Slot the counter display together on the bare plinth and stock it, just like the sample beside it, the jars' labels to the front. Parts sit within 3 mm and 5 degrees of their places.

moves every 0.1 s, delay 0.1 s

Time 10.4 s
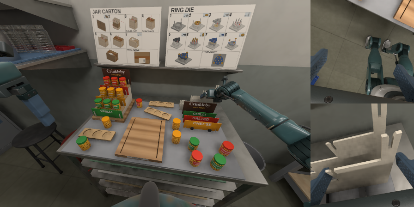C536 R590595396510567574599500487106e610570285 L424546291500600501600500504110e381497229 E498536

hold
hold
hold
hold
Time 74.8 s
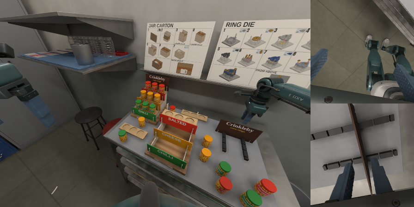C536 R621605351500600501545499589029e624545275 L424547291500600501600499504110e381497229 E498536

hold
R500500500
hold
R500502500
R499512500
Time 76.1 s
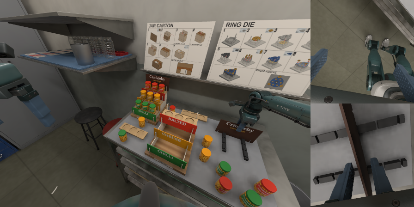C536 R621621351500600501545499589029e622551277 L424547291500600501600500504110e381497229 E498536

hold
hold
R500500500500500500472
hold
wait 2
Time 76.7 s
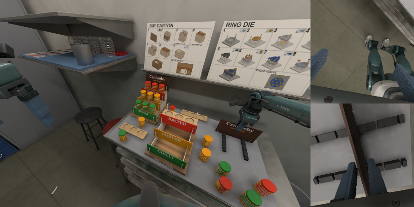C536 R621621351500600501545499589014e622551277 L424547291500600501600500504110e381497229 E498536

hold
hold
R500498500
R500490500
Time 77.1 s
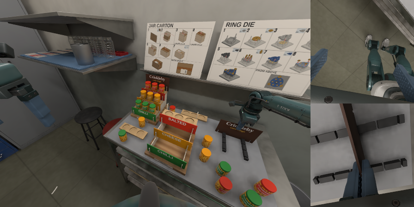C536 R621621351500600501545499589002e622551277 L424547291500600501600500504110e381497229 E498536

R498481500
R491475501
R481472503
R467469505e497487506
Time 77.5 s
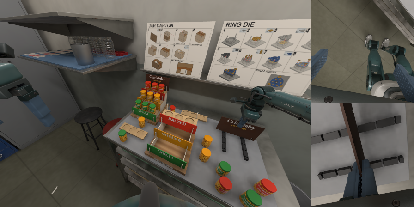C536 R619614352501600501545499589002e623548276 L424547291500600501600500504110e381497229 E498536

R456467507
R450467507
R449468507
R449469508
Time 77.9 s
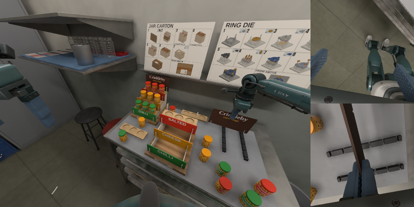C536 R602600354501600501545498589002e620544280 L424547291500600501600500504110e381497229 E498536

R448470508500499500500
R448469508
R448469508e476484521
R448470507
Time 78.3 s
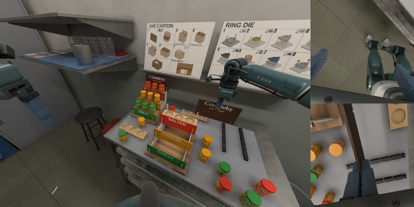C536 R579586357501600502544498590002e612539289 L424547291500600501600500504110e381497229 E498536

R449470507
R448471507
R448474506
R452483504
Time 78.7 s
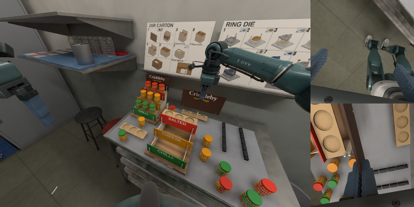C536 R555572360501600502544498590002e598531299 L424546291500600501600500504110e381497229 E498536

R458492502500501501500
R472503500
R485511500
R494510500
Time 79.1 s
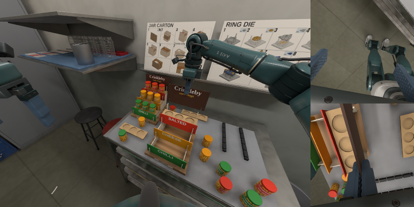C536 R538568361501600501545499589002e587529305 L424546291500600501600500504110e381497229 E498536

hold
hold
hold
R501501500
R501502500
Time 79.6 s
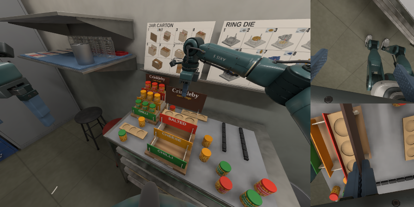C536 R536570361500600501545499589002e586530305 L424546291500600501600500504110e381497229 E498536

R501504501
R500505501
R500505500
R500505500
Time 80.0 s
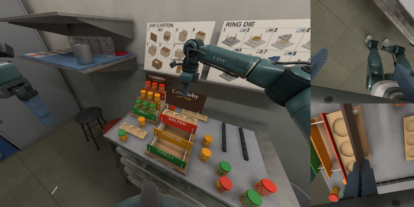C536 R536572361500600501545499589002e586531305 L424546291500600501600500504110e381497229 E498536

R500506500
R500506500
R500505500
R500505500
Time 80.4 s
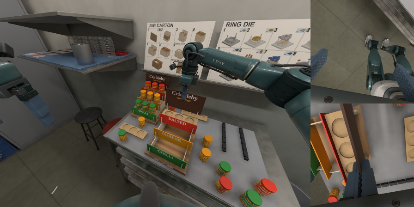C536 R536574361500600501545499589002e587532305 L424546291500600501600500504110e381497229 E498536

R500506500
R500506500
R500506500
R500505500
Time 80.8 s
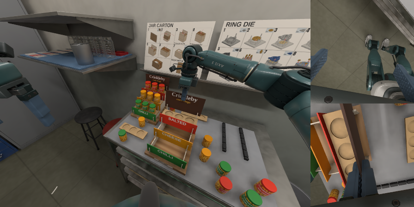C536 R536577361500600501545499589002e587533305 L424546291500600501600500504110e381497229 E498536

R500505500
R500506500
R500506500
R500505500
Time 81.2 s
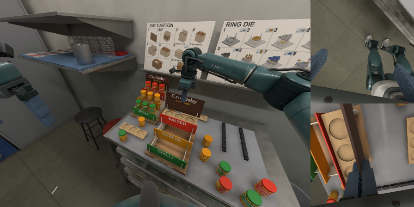C536 R536579361500600501545499589002e587534305 L424546291500600501600500504110e381497229 E498536

R500505500
R500505500
hold
R500501500
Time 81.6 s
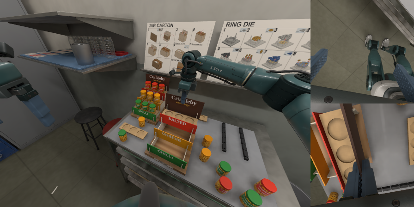C536 R536582361500600501545499589002e587535305 L424546291500600501600500504110e381497229 E498536

hold
hold
R500501500500500500540
R500501500500500500540
R500500500500500500540
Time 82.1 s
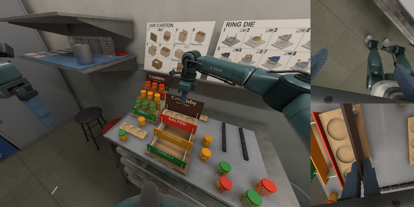C536 R536582361500600501545499589011e587535305 L424546291500600501600500504110e381497229 E498536

R500499500500500500540
R500499500500500500540
R500500500500500500540
R500500500500500500540
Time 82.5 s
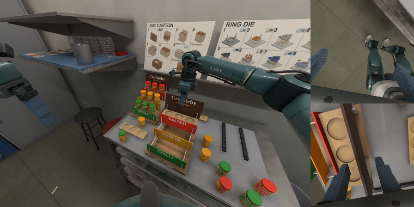C536 R536582361500600501545499589047e587535305 L424546291500600501600500504110e381497229 E498536

R500500500500500500535
hold
hold
hold
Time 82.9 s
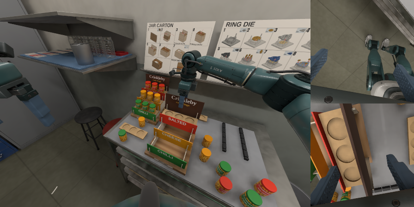C536 R536582361501600501545499589083e587535305 L424546291500600501600500504110e381497229 E498536

hold
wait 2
R500491500
R500475500
R499466499
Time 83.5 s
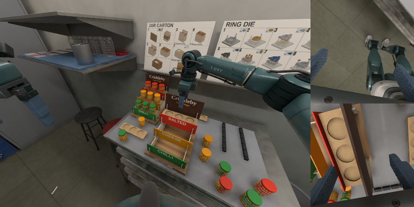C536 R536580361500600501545499589087e587535305 L424546291500600501600500504110e381497229 E498536

R499469499
R500479500
R501491500
R500498500
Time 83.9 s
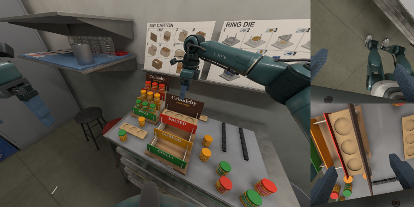C536 R536568361501600501545499589087e585529305 L424546291500600501600500504110e381497229 E498536

hold
hold
B500500504
B500500516
B500500533
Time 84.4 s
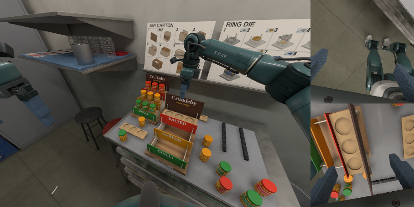C536 R536567361501600501545499589087e585529305 L424546291500600501600500504110e381497229 E498536

B500500548
B500500559
B500500565
B500500565
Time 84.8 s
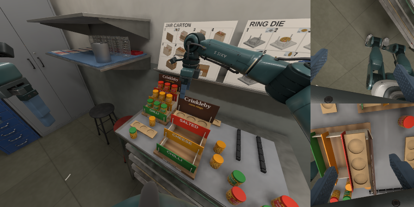C536 R536567361501600501545499589087e585529305 L424546291500600501600500504110e381497229 E498536

B500500559
B500500548
B500500534
B500500518
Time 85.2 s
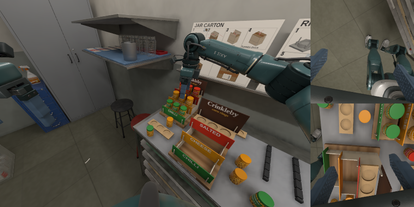C536 R536567361501600501545499589087e585529305 L424546291501600501600499504110e381497229 E498536

hold
hold
hold
hold
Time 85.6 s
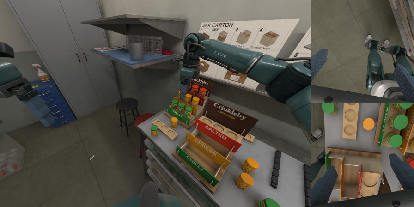C536 R536567361501600501545499589087e585529305 L424546291500600501600499504110e381497229 E498536

hold
E491502
E466506
E432511
E402516
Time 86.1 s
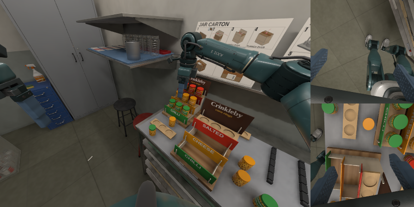C536 R530567362501600501541499591087e582528309 L422546287500600501600500509110e381497224 E495536

E385518
E386518
E404515
E438510
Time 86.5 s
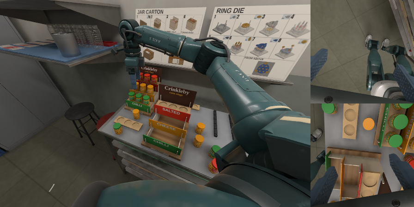C540 R468565362500600501497499600087e537527337 L403545247500600501586500552110e394495172 E469540

hold
hold
hold
hold
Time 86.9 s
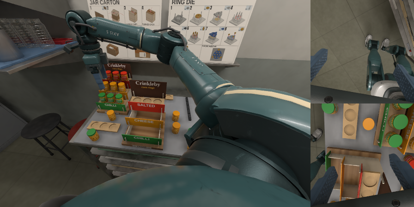C542 R440564352500600501476499597087e513526342 L401544226500600501573500569110e408495151 E457542

hold
hold
R507507510500508500500
R516514520500516501500
R522520528500522501500
